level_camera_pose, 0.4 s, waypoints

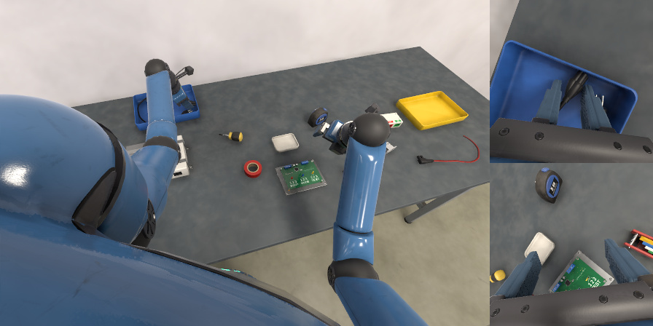R 268 551 447, 3 83 55, 86 26 -44, 94. L -241 661 739, 20 92 34, 50 21 -84, 31. Base. Camera 690, 0 83 55, 100 0 0
R567638362503583555586526456094 L440665435520592534550521416031 B500500500

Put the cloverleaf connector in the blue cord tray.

R567638362503584555586525456094 L439665435520592534550521416052 B500499500
